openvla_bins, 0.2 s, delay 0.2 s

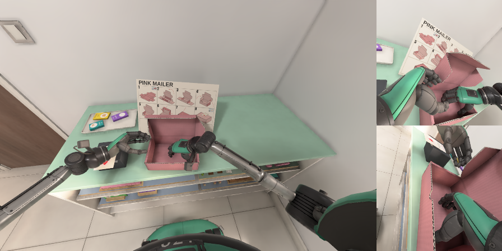R -41 162 611, -2 67 74, -89 -34 29, 79, tips 15 0 124, 21 95 125, 4 94 125, -13 95 122, -28 96 107. L -181 77 528, 93 21 30, 4 75 -66, 54, tips 15 -12 124, 21 -80 126, 4 -82 125, -12 -83 122, -27 -84 109. Base. Head -8 42. Camera 574, 1 -68 -73

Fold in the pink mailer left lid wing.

128 118 118 128 128 128 218 128 128 128 128 128 128 128 128 128 128 128 128 128 128 128 97 123 128 127 120 127 168 128 128 128 128 128 128 128 128 128 128 128 128 128 128 128 128 128 128 128 128
